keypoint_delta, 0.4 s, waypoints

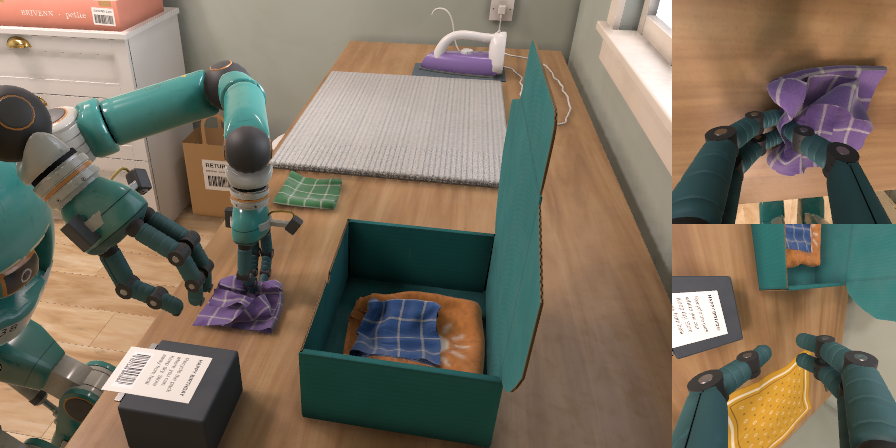R -164 392 493, 62 77 -14, 75 -64 -16, 24, tips 0 -21 145, 12 20 147, -12 20 147. L -140 602 787, -3 99 -10, -23 -10 -97, 0, tips 0 6 145, 12 -10 147, -12 -7 147. Base. Camera 1382, 0 53 85, 100 0 0

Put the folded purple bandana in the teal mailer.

R500500501496504500503498499t500500500i500500500m500500500 L505479518491490466491496464t500469479i500526487m500526486 B501500500
